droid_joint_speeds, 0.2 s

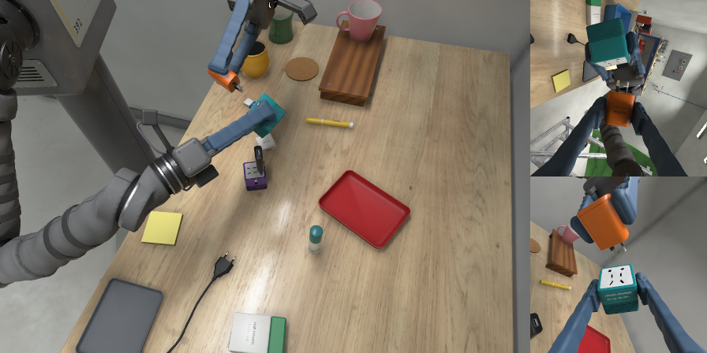R joints -16 40 23 132 108 -44 94, 481 -280 273, 77 64 1, 33 -40 85, 49. L joints 65 5 -52 88 -97 85 29, 423 -219 322, -40 -84 -37, -5 -39 92, 36. Camera 531 -702 748, -6 53 -84, 100 2 -6

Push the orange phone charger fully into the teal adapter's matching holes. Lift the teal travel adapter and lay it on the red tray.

[0.30, -0.08, -0.06, -0.23, 0.23, -0.14, -0.58, 0.68, -0.25, -0.18, 0.11, -0.16, -0.06, -0.39, 0.43, 0.78]
